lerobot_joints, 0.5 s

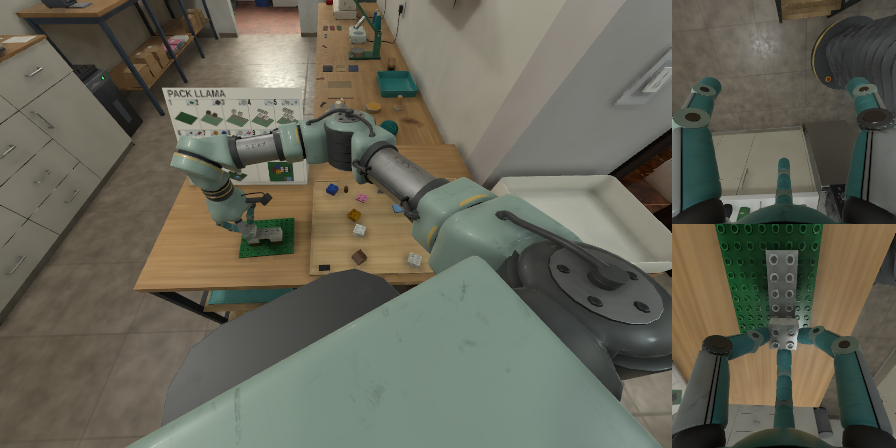R joints 80 6 -89 83 -135 107 95, 495 45 924, 0 0 -100, -62 78 0, 23, tips 0 -25 146, 20 12 146, -9 5 141. L joints 17 110 1 121 -103 117 -99, 291 449 1166, 0 0 -100, 0 -100 0, 142, tips 0 82 147, 71 -41 147, -71 -41 147. Torso joints 416. Base. Head -27 56. Camera 89 -29 1439, 50 -25 -83, -45 -89 0
{"right_j1.pos": 79.6, "right_j2.pos": 5.6, "right_j3.pos": -89.1, "right_j4.pos": 83.0, "right_j5.pos": -134.9, "right_j6.pos": 107.2, "right_j7.pos": 94.7, "right_grip.pos": 16, "right_thumb_x.pos": 0.0, "right_thumb_y.pos": -24.9, "right_thumb_z.pos": 146.4, "right_index_x.pos": 20.0, "right_index_y.pos": 11.8, "right_index_z.pos": 146.1, "right_middle_x.pos": -8.8, "right_middle_y.pos": 5.3, "right_middle_z.pos": 141.5, "left_j1.pos": 16.6, "left_j2.pos": 109.7, "left_j3.pos": 0.9, "left_j4.pos": 121.4, "left_j5.pos": -103.4, "left_j6.pos": 116.7, "left_j7.pos": -99.2, "left_grip.pos": 100, "left_thumb_x.pos": 0.0, "left_thumb_y.pos": 82.0, "left_thumb_z.pos": 146.6, "left_index_x.pos": 71.1, "left_index_y.pos": -41.0, "left_index_z.pos": 146.5, "left_middle_x.pos": -71.1, "left_middle_y.pos": -41.0, "left_middle_z.pos": 146.5, "t1.pos": 416.0, "forward.pos": 0.0, "left.pos": 0.0, "turn_left.pos": 0.0, "pan.pos": -26.8, "tilt.pos": 56.0}

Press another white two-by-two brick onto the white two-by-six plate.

{"right_j1.pos": 79.5, "right_j2.pos": 5.8, "right_j3.pos": -89.1, "right_j4.pos": 83.3, "right_j5.pos": -134.9, "right_j6.pos": 107.1, "right_j7.pos": 94.7, "right_grip.pos": 5, "right_thumb_x.pos": 0.0, "right_thumb_y.pos": -11.4, "right_thumb_z.pos": 140.9, "right_index_x.pos": 8.0, "right_index_y.pos": -4.2, "right_index_z.pos": 138.1, "right_middle_x.pos": -7.8, "right_middle_y.pos": 5.3, "right_middle_z.pos": 140.5, "left_j1.pos": 16.6, "left_j2.pos": 109.7, "left_j3.pos": 0.9, "left_j4.pos": 121.4, "left_j5.pos": -103.4, "left_j6.pos": 116.7, "left_j7.pos": -99.2, "left_grip.pos": 100, "left_thumb_x.pos": 0.0, "left_thumb_y.pos": 82.0, "left_thumb_z.pos": 146.6, "left_index_x.pos": 71.1, "left_index_y.pos": -41.0, "left_index_z.pos": 146.5, "left_middle_x.pos": -71.1, "left_middle_y.pos": -41.0, "left_middle_z.pos": 146.5, "t1.pos": 416.0, "forward.pos": 0.1, "left.pos": 0.2, "turn_left.pos": 0.0, "pan.pos": -26.8, "tilt.pos": 56.0}
